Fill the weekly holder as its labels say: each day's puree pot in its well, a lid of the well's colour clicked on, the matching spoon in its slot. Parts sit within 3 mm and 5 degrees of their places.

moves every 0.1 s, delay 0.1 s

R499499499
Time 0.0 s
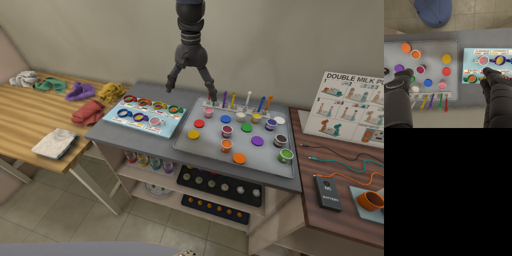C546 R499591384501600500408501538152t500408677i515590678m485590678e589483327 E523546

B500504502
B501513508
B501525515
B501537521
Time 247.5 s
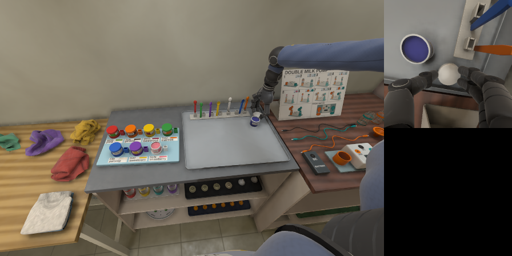C546 R602673447499600501475499597044t500466676i515532678m485533678e645544354 E485546

Rt500496500i500504500m500504500
Rt500494500i500508500m500507500
Rt500493500i500508500m500507500
hold
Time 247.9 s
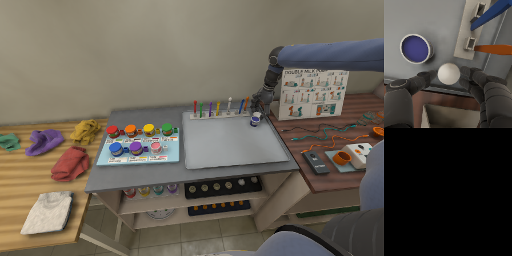C546 R602673447499600501475499597054t500461676i515538678m485538678e645544354 E485546

hold
hold
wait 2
R499501500500500499500t500505500i500495500m500495500
R499504500
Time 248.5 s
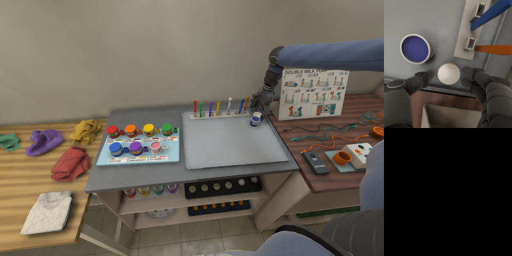C546 R602673447499600501475499597062t500457676i515542678m485542678e645544354 E485546

R500503500i500495500
Rt500505500i500495500m500495500
Ri500495500m500495500
Rt500504500i500495500
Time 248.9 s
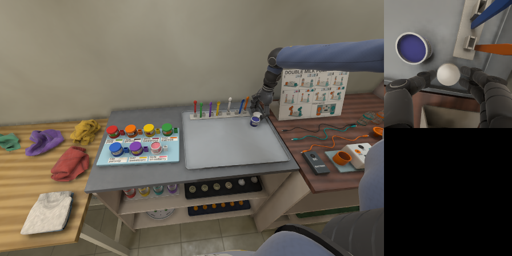C546 R603674447500600501475499597050t500463676i515535678m485536678e645544355 E485546

Rt500501500i500499500m500499500
Rt500503499i500498499m500499499
hold
Rt500504499m500497499
Rm500497500
R499497499
hold
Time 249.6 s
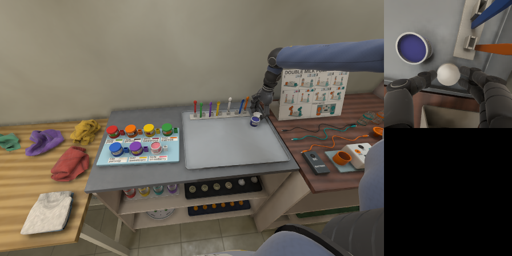C546 R603674447500600501475499597049t500464676i515535678m485535678e644544355 E485546

hold
R499497498
R499496498
R499495499
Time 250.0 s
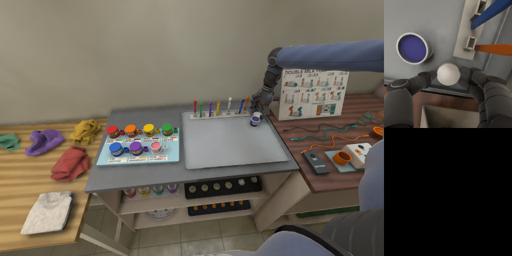C546 R602674447500600501475499597048t500464676i515535678m485535678e645544355 E485546

R499494499
hold
Ri500498500
Ri500498500m500499500
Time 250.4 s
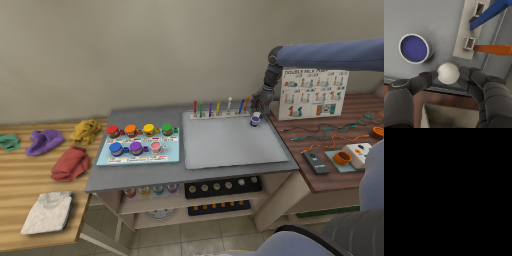C546 R602673447500600501475499597043t500467676i515532678m485533678e645544355 E485546

Rt500503501i500496500m500496500
hold
Rt500503501i500496501m500496501
Rt500499500i500496500m500496500
Rt500494500i500506500m500506500
Rt500486500i500516500m500515500
